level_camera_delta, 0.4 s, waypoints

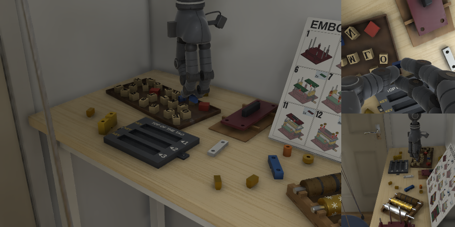R 39 330 827, 1 100 -1, 37 -1 -93, 0, tips 0 -9 176, 15 13 179, -15 5 176. Base. Camera 423, -1 43 90, 100 2 0

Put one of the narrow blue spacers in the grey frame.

R482489460500583500501t500508496i500490496m500498499 B500500500
